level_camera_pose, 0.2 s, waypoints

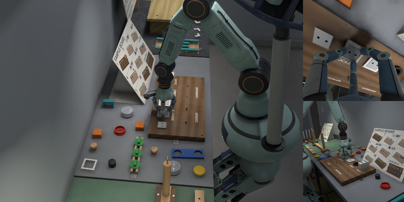R 62 1177 1330, 0 100 0, 11 0 99, 39, tips 0 -28 146, 24 14 146, -24 14 146. Base. Camera 1982, 0 64 77, 100 0 0
R515794583500600500511500599039t500500500i500500500m500500500 B500500500

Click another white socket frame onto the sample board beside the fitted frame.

R515797583500600500511500599042t500499501i502501501m498501501
